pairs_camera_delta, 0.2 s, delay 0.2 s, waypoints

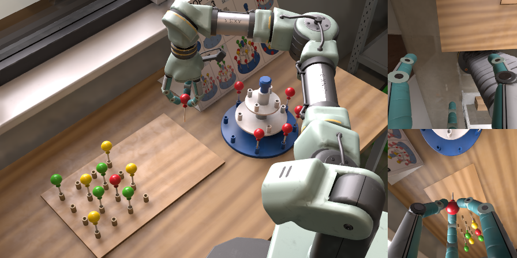R -22 -78 1329, 0 67 74, -23 72 -65, 20, tips 0 -18 146, 16 9 146, -16 9 146. L -256 332 758, 1 67 74, 31 -71 64, 142, tips 0 82 147, 71 -41 147, -71 -41 147. Base. Camera 1887, 0 -67 -74

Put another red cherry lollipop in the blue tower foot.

R: position x=+56 y=-21 z=+37 rotation rx=+0.0 ry=+0.7 rz=+0.3 grip=-15 thumb thumb_x=+0 thumb_y=+6 thumb_z=-3 index index_x=-10 index_y=-5 index_z=-5 middle middle_x=+10 middle_y=-5 middle_z=-5 | L: position x=+0 y=+1 z=+0 | base forward=+0 left=+0 turn_left=+0.0
